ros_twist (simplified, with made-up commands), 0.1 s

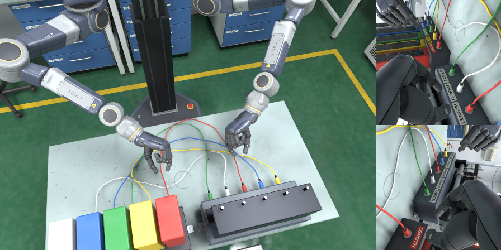R 589 -75 132, 77 -1 -64, 1 100 0, 12, tips 15 28 124, 15 66 125, 6 43 71, -10 40 64, -22 39 59. L 589 192 131, 77 0 -64, 0 100 0, 12, tips 15 -28 124, 15 -66 125, 6 -43 72, -10 -40 66, -21 -40 59. Base. Camera 878 -53 943, -46 11 -88, 22 97 0

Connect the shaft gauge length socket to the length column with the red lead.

right_twist: {linear: {x: -0.025, y: 0.005, z: 0.006}, angular: {x: 0.00, y: 0.00, z: 0.00}}
right_gripper: {position: 0.011}
right_thumb: {thumb_x: 0.000, thumb_y: 0.000, thumb_z: 0.000}
right_index: {index_x: 0.000, index_y: 0.000, index_z: 0.000}
right_middle: {middle_x: 0.000, middle_y: 0.000, middle_z: 0.000}
right_ring: {ring_x: 0.000, ring_y: 0.000, ring_z: 0.014}
right_little: {little_x: 0.000, little_y: 0.000, little_z: 0.000}
left_twist: {linear: {x: -0.026, y: 0.008, z: 0.013}, angular: {x: 0.00, y: 0.00, z: 0.00}}
left_gripper: {position: 0.011}
left_thumb: {thumb_x: 0.000, thumb_y: 0.000, thumb_z: 0.000}
left_index: {index_x: 0.000, index_y: 0.000, index_z: 0.000}
left_middle: {middle_x: 0.000, middle_y: 0.000, middle_z: 0.000}
left_ring: {ring_x: 0.000, ring_y: 0.000, ring_z: 0.000}
left_little: {little_x: 0.000, little_y: 0.000, little_z: 0.000}
cmd_vel: {linear: {x: 0.000, y: 0.000}, angular: {z: 0.00}}
